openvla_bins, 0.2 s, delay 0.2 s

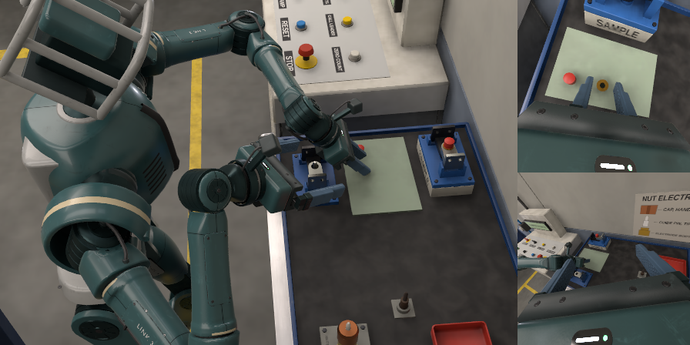R 88 -8 1084, 79 -16 59, 55 61 -57, 110. L 229 -23 1496, 67 45 59, 9 74 -66, 38. Base. Camera 1173, -7 -65 -75

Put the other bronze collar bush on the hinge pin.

128 128 128 128 128 128 255 129 130 129 128 128 128 88 128 128 128
